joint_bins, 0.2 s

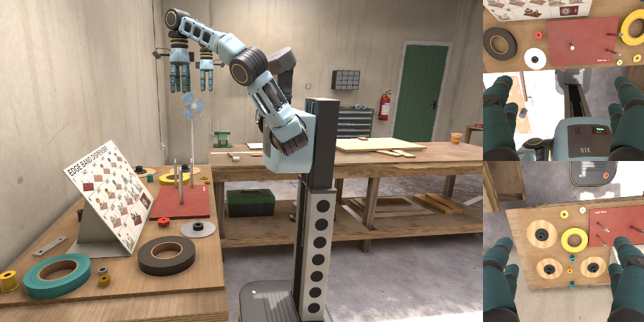R joints -6 147 34 78 -34 114 112, 378 -291 1297, 0 0 -100, 0 100 0, 112, tips 19 -66 131, 19 66 131, -19 66 131, -19 -66 131. L joints 150 10 -124 51 -33 115 -55, 451 116 1300, 0 0 -100, 0 -100 0, 112, tips 19 66 131, 19 -66 131, -19 -66 131, -19 66 131. Torso joints 654. Base. Camera 311 1181 1322, -7 -96 -26, -100 7 2

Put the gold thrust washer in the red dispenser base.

129 128 128 129 128 128 128 255 128 128 128 128 128 128 128 128 128 128 128 128 129 128 128 129 128 128 128 255 128 128 128 128 128 128 128 128 128 128 128 128 128 153 111 136
